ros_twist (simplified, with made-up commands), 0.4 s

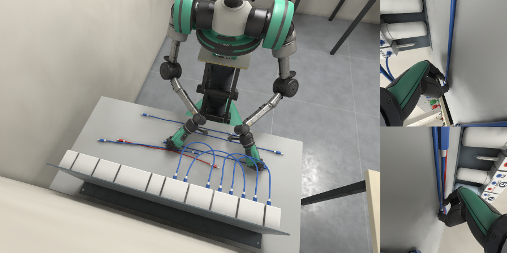R 521 -184 11, 2 -81 -59, 100 4 -2, 6, tips 15 33 124, 15 63 125, 7 45 63, -10 43 56, -22 42 51. L 523 312 12, 2 81 -59, -100 4 3, 2, tips 15 -37 124, 15 -62 127, 6 -45 63, -10 -43 56, -22 -41 51. Base. Camera 890 66 1022, -43 -14 -89, -27 96 -2

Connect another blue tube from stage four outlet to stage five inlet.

right_twist: {linear: {x: 0.000, y: 0.000, z: 0.000}, angular: {x: 0.00, y: 0.00, z: 0.00}}
right_gripper: {position: 0.011}
right_thumb: {thumb_x: 0.000, thumb_y: -0.005, thumb_z: 0.000}
right_index: {index_x: 0.000, index_y: 0.008, index_z: 0.000}
right_middle: {middle_x: 0.000, middle_y: 0.000, middle_z: 0.000}
right_ring: {ring_x: 0.000, ring_y: 0.000, ring_z: 0.000}
right_little: {little_x: 0.000, little_y: 0.000, little_z: 0.000}
left_twist: {linear: {x: 0.000, y: 0.000, z: 0.000}, angular: {x: 0.00, y: 0.00, z: 0.00}}
left_gripper: {position: 0.000}
left_thumb: {thumb_x: 0.000, thumb_y: 0.000, thumb_z: 0.000}
left_index: {index_x: 0.000, index_y: 0.000, index_z: 0.000}
left_middle: {middle_x: 0.000, middle_y: 0.000, middle_z: 0.000}
left_ring: {ring_x: 0.000, ring_y: 0.000, ring_z: 0.000}
left_little: {little_x: 0.000, little_y: 0.000, little_z: 0.000}
cmd_vel: {linear: {x: 0.000, y: 0.000}, angular: {z: 0.000}}
